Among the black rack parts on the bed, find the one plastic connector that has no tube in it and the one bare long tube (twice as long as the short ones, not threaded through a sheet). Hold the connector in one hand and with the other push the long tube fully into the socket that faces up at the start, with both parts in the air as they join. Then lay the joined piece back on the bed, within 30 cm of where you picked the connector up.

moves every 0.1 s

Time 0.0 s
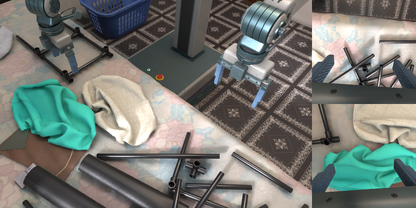C551 R422638412500600500571500430110e451548491 L555623364500600500571500430110e614559432

R500498502500500500462 L500498501500500500460
R500496503499502499500 L497499498499498500460
R499493504499505497500 L493501493498496501460
R499489506498510494500 L487505487497492502500
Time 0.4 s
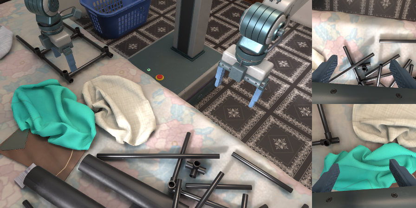C551 R422638413502600500569499427082e452549492 L554624363499600499573500431086e613560432

R497485507497514491500 L483507480496488502460
R497483508496517489500 L478510476495485503472
R496483508495519488500 L476510472494483503500
R496483507495519488500 L475511471494483503500
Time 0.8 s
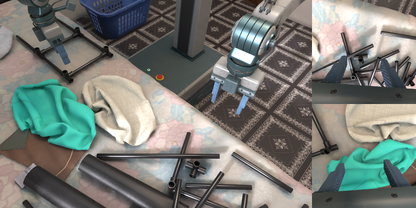C551 R421633415513599494553488416072e453556497 L547627355497600494583499444051e604565431

R496484507496519487500 L474511470493483503500
R496483506496519487500 L474511470493483503500
R496482504496519487500 L474511470493482503500
R497481504496519487500 L476510472494483503500
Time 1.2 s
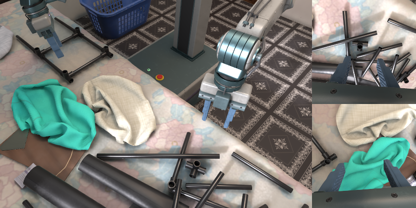C551 R420628416525596485531478408072e452560501 L538632345495599486592499462047e591569429

R497481504496518487500 L478509474494484503500
R498483503496515489500 L482507479495487502500
R498487502497511492500 L486505484496490502500
R499492502498507495500 L491503490497494501500
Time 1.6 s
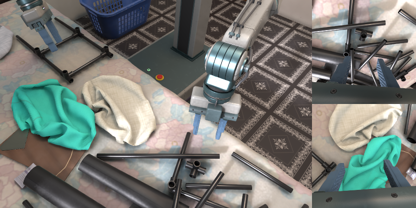C551 R419623416532592477513472405072e450564505 L533635338495598481597500476047e581571427

R500495501
hold
hold
L500498501
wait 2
R500497502 L500496502
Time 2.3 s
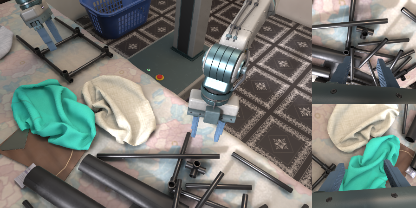C551 R419622416533591476510471405072e450564506 L532635336496598480597500477047e579571426

hold
hold
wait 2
R500499502
R500503502e498503499 L500502501e498504499
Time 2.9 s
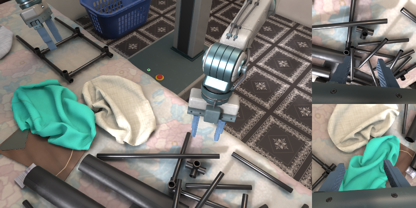C551 R419622417533591476511471405072e450564506 L532635337496598480597500477047e579571426

R500510502e498510499 L500510501e498511499
R500520501e498518499 L500519501e497520499
R500528501e497523499 L500528501e496526499
R500531501e497525499 L500531501e496528500
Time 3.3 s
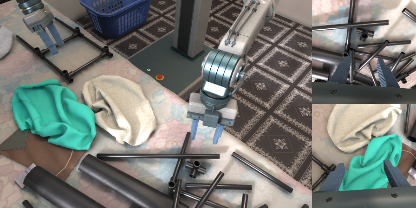C551 R419628417533591476511471405072e450569506 L532640337495598480597500477047e579576426

R500529501e497525499 L500529501e496528500
R500527501e498525499 L500527501e497527499
R500525501e498525499 L500525501e498527499
R500526501e498526499 L500525501e498527499
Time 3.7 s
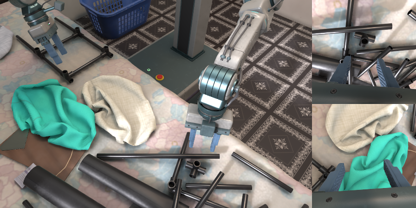C551 R419638417533591476511471405072e450578506 L532650337495598480597500477047e579585426

R500525501e498526499 L500525501e498528499
R500522501e499527499 L500521501e500527499
R500514501e500521499 L500514501e501521499
hold
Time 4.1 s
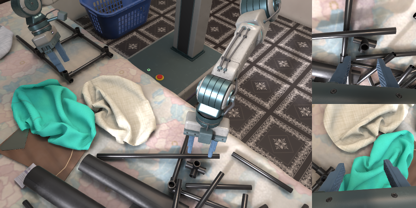C551 R419645417533591476511471405072e450587506 L532657337495598480597500477047e579594426

hold
hold
hold
L500499501
hold
